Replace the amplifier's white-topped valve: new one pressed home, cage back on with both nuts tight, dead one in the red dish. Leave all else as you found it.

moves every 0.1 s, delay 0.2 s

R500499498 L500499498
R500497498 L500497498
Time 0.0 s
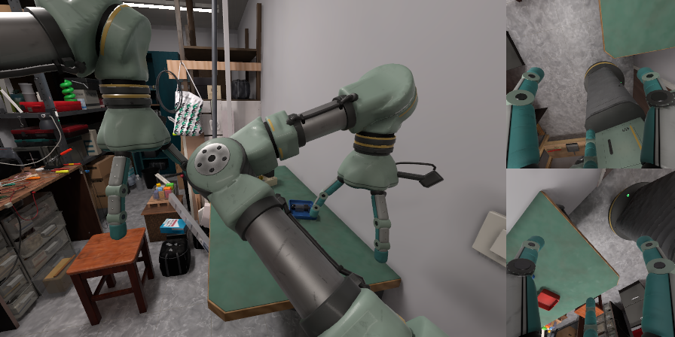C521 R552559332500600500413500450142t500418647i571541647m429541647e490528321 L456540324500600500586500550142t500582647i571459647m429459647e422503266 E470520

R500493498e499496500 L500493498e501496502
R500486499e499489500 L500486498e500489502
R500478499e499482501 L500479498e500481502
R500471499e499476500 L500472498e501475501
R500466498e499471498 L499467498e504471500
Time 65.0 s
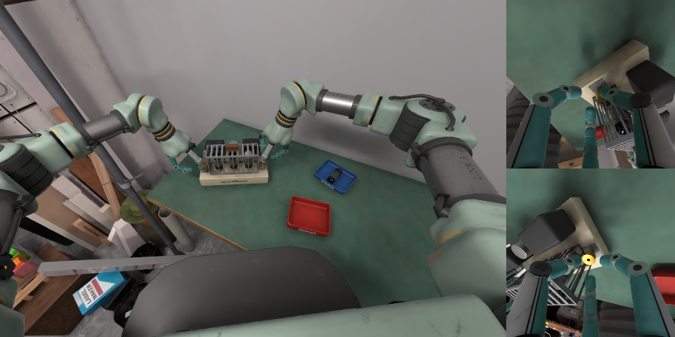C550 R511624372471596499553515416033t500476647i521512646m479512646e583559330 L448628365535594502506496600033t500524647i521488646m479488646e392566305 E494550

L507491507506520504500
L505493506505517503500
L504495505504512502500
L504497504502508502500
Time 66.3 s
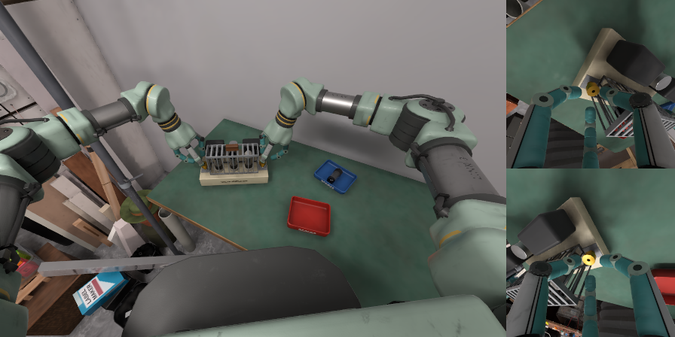C550 R511625372471596499553515416033t500476647i521512646m479512646e583560330 L451626368529596501543486589033t500524647i521488646m479488646e398561309 E494550

R498516501 L507515502
R498513502 L506513502
R499509502
hold
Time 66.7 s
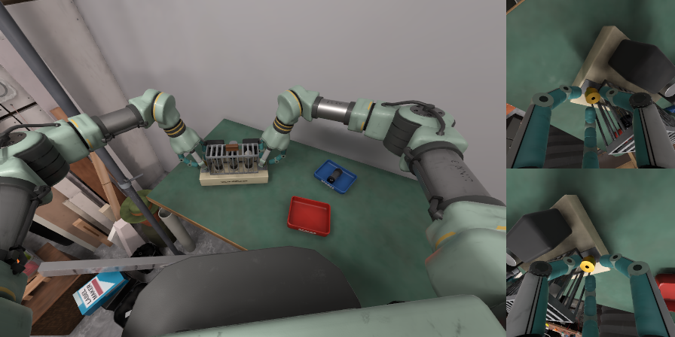C550 R510630372471596498552514416033t500476647i521512646m479512646e582563330 L453630368529596501543486589033t500524647i521488646m479488646e399564310 E494550

hold
Rt500505500i497498500m503498500 L502501501t500496500i497501500m503502500
Ri496498500m504498500 Lt500495500i496502500m504503500
Rt500505500i496498500m504498500 Lt500495500
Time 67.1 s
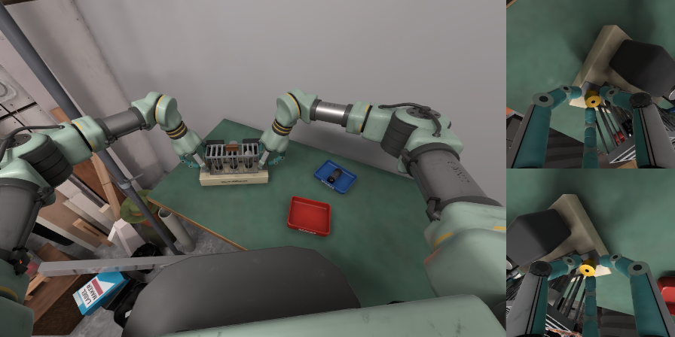C550 R509632372471596498552514416032t500476647i521512646m479512646e581564330 L453632369529596501543486589032t500524647i521488646m479488646e400565310 E494550

Rt500500499i496498500m504497500 Lt500499500i496502500m504503500
Ri496498500m500499500 L502500501500500500500i497502501m501500500
Ri496498500 Lt500501500i496502501
Ri496497500m499500499 Li496502500
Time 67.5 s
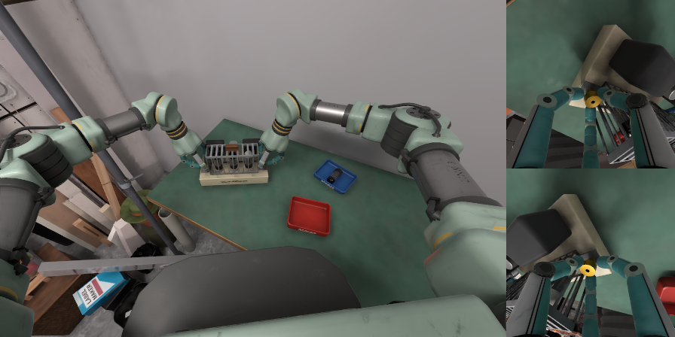C550 R509632372471596498552514416025t500479647i517510647m482511647e581564330 L453632368529596502543486589024t500521647i517490646m483490647e400565310 E494550

Rt500499500i496497500
Ri498499500 Lt500495498i495503497m506504497
Rt500503499i497498498m505497498 Lt500492497i492505495m509506496
Rt500505498i494497496m507496497 Li493504496m508505497
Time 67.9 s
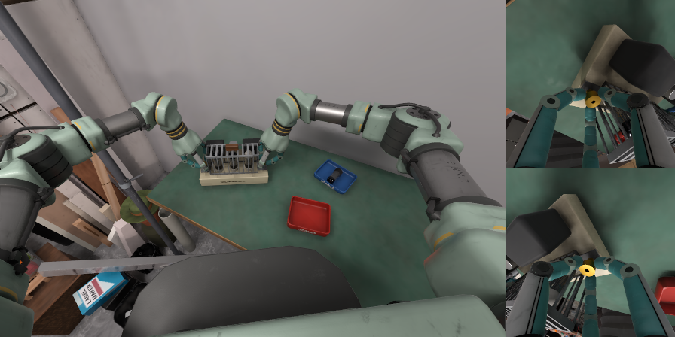C550 R509632372471596498552514416023t500477646i513507647m481511646e581564330 L453632368529596502543485589023t500522647i514492647m482489647e399565310 E494550

Lt500493497i492504496m509505496
Rt500505498i494496496m507496497 L502499501t500492497i491505495m510506495
R501496501t500506498i493495496m508495497 L502496501
R501493501t500507498m509495496 L502492501
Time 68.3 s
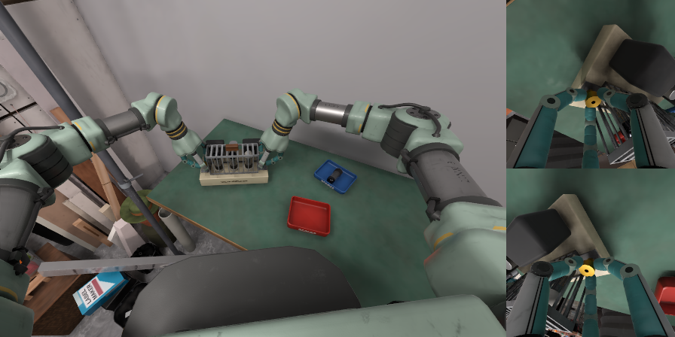C550 R509632372471596498552514416020t500479646i512507646m483510646e581564330 L453632368529596502543485589021t500520646i513492646m484490647e399565310 E494550

R502489501 L502489502
R502488501 L502487502
R502489501 L502488502
R501491502 L502490501
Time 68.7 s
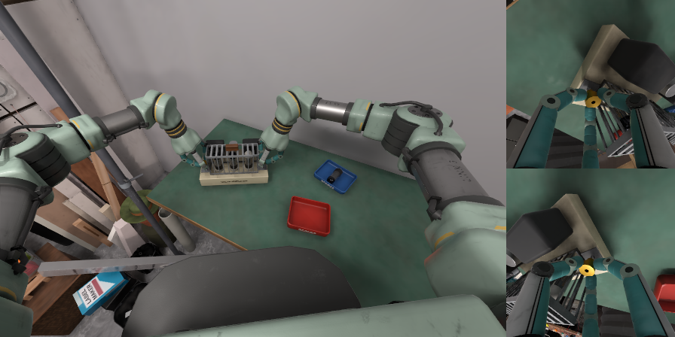C550 R509630371471596498552514416020t500479646i512507646m484510646e581563330 L453630368529596502543485589020t500520646i513493646m484490646e399564310 E494550

R502494502
hold
hold
Li491504496
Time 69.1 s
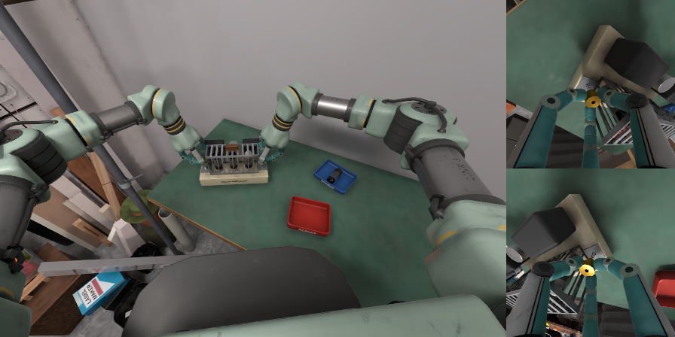C550 R509627372471596498552514416020t500479646i512507646m484510646e581561330 L453627368529596502543485589020t500520646i513493646m484490646e399562310 E494550

hold
hold
R508504499 L496504499
R516510497 L488509496
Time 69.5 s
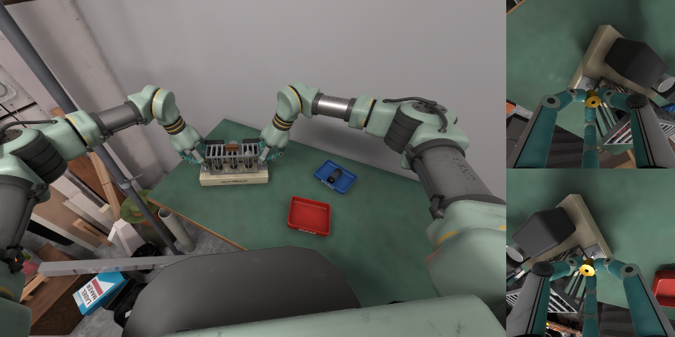C550 R509627372471596498552514416020t500479646i512507646m484510646e581561330 L453627368529596502543485589020t500520646i513492646m484490646e399562310 E494550

R528521493t500507497m508494496 L476520490500500501500
R536530491 L469528487
R535534491 L470533487
R528533492500499500500 L477532490500501501500
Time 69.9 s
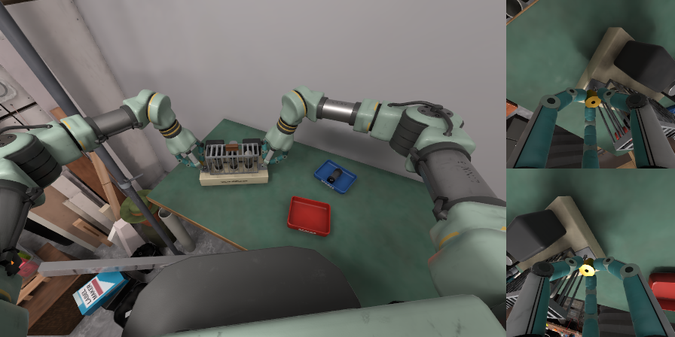C550 R515632370471596498552514416020t500479646i512507646m484510646e587564328 L447632366528596502543485589020t500520646i513492646m484490646e394564307 E494550

R518528496 L486528494
R510524498 L493523497
R506519500 L497518500
R503514501t500505498i495497498m506495497 L500513501t500494498i493503497m507505497
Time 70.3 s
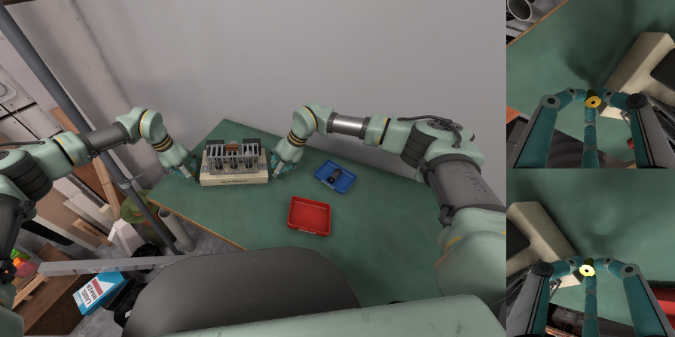C550 R522640367471596498553514416020t500479646i512507646m484510646e591568325 L441640363528596502544486589020t500520646i513492646m484490646e391568304 E494550

R502509501t500502499i498499499m502498499 L502508501t500498499i498501499m503502499
Rt500499500i501500500m499500500 Lt500501500i501500500m499500500
Rt500498500i502501500m498501500 Lt500502500i502499500m498499500
Rt500497500i503502500m497502500 Lt500503500i503498500m497498500
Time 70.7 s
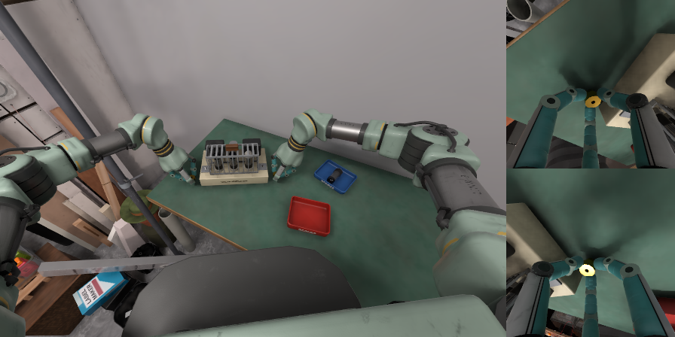C550 R522645367471596498553514416021t500478646i512507646m483510646e591571324 L440645363528596502544486589022t500520647i514492647m484490647e391571303 E494550

Lt500504500i503498500m497498500
Ri503502500 Lt500503500i504497500
Rt500501500i506503500 Lt500501500i504497500
Rt500501500m499500500 Lm499500500
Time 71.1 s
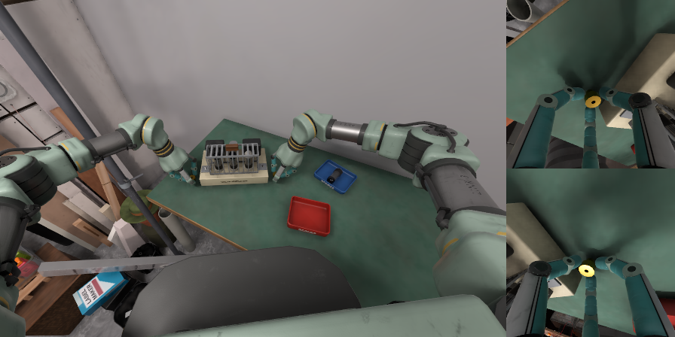C550 R522645367471596498553514416027t500475646i515509646m480512646e591571324 L440645363528596502544486589029t500524647i517490647m480488647e391571303 E494550

Li502499500
Ri502501501
Rt500499501 Li501500500
Rt500499500
Rm499500501
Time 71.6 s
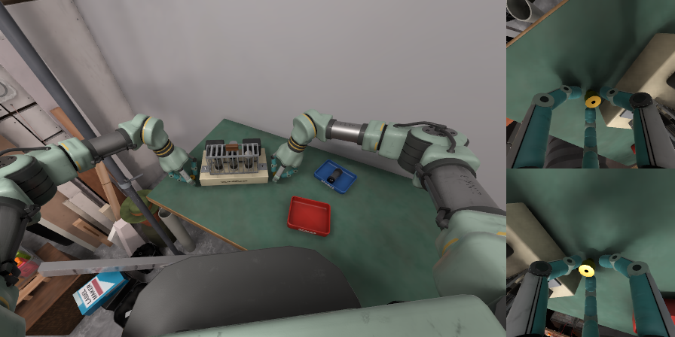C550 R522645367471596498553514416033t500475646i521512647m479512647e591571324 L440645363528596502544486589033t500525647i521488647m479488647e391571303 E494550

hold
R503496502 L500496501
R505488502 L498489501
R505476502500502500500t500501500i497498499m503498499 L495479501500503501500t500504500i504498500m496498500
R502463501500504498500t500505499i492496497m508496497 L494470502502509502500
R495451501500508496500t500501500i497498499m503498499 L493468502504515503500
R486440501499511494500i502501501m499501501 L494469502505520504500
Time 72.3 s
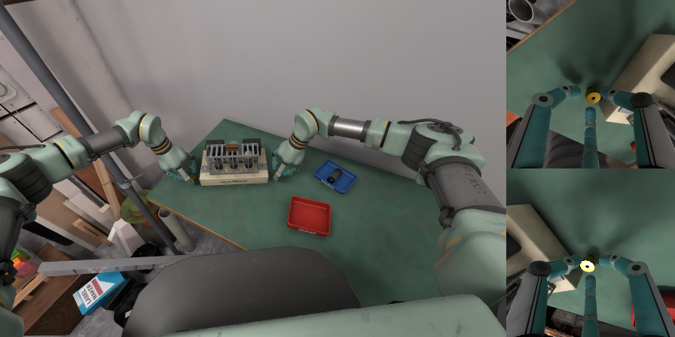C550 R523641367472596499552514416031t500476646i520511646m480511647e592569324 L439641363528596502545486588037t500527647i523487647m478487647e391570303 E494550

R478434501499515492500t500499501 L495473501505522505500
R471431501499517491500i503502501e470450517 L496475501505524505500
R464436501500518491500e459450517 L496476502505524505500
R456445501501518491500e450454516 L496477502505525505500
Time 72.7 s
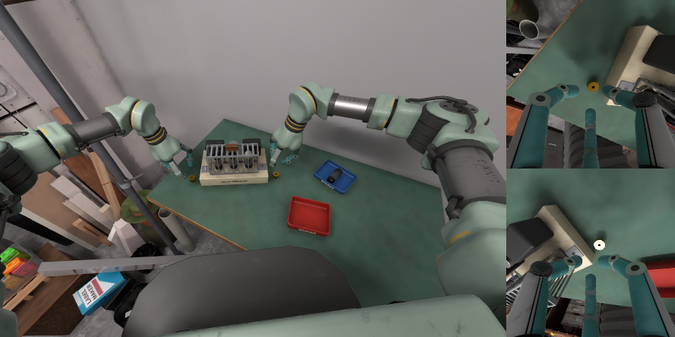C550 R517619367479598502540510409029t500477647i519511647m481511647e588555328 L436631363523597501566483573042t500529647i525486647m475486647e389561303 E494550

R447459501501518491500e438466516 L497477502505525505500
R440473501501518492500 L497477501504525505500
R440485501501516493500 L496477502504525505500
R446493501502514494500 L496477502503525505500
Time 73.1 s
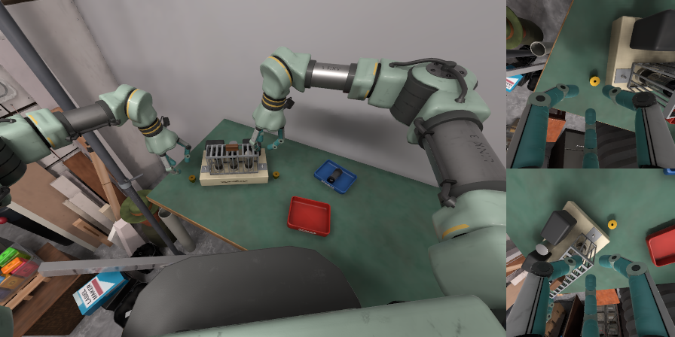C550 R504605368489599506524508403030t500477647i520512647m480511647e577544332 L435625363519598501582483555042t500529647i525486647m475486647e389556304 E494550

R456498501502511495500 L496477502503525505500
R467499501502508496500 L497476502503525505500
R477500501501506498500 L497477502503525505500
R485500501501504499500 L497477502503525505500
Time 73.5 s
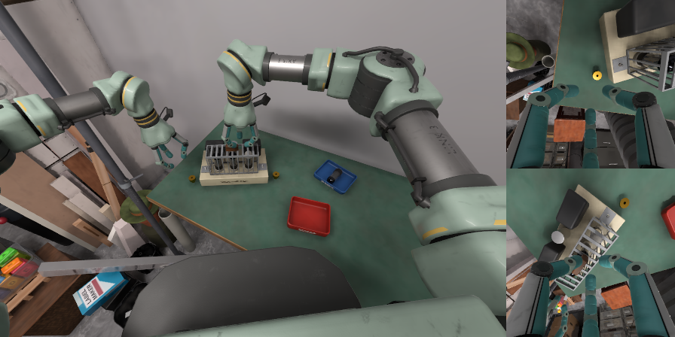C550 R486603368497600509509509401030t500477647i520512647m480511647e552540335 L433617363514599501596487526042t500529647i525486647m475486647e389549304 E494550

R491500502 L497477502502525505500
L497477501502525505500
R499500502500501500500 L497476502501525505500
R501500501 L496477502501525505500
